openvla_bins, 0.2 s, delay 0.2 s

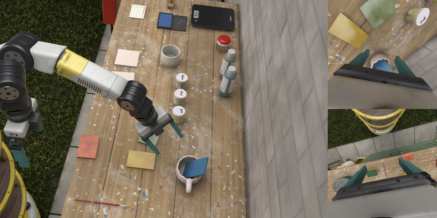R -369 100 1061, -8 62 78, 10 -77 63, 110. L 14 116 1333, 42 59 69, 81 -59 1, 88. Camera 1211, 7 -62 -78

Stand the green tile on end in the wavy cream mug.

128 128 128 128 128 128 255 118 124 137 144 131 151 205
